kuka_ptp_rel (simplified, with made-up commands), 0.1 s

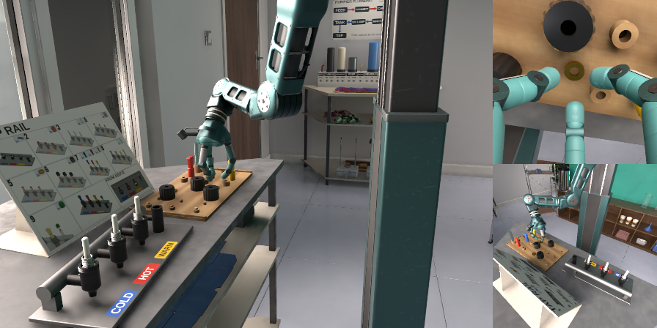R joints 49 13 83 39 -110 75, 358 -220 53, 0 0 -100, -41 -91 0, 32, tips 0 -24 153, 21 12 152, -21 12 152. Torso joints 741. Base. Camera 43 930 439, 18 -94 -29, -98 -18 -3

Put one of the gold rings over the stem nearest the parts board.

PTP_REL {A1 0.02, A2 0.12, A3 -1.29, A4 -0.24, A5 0.90, A6 -0.78}
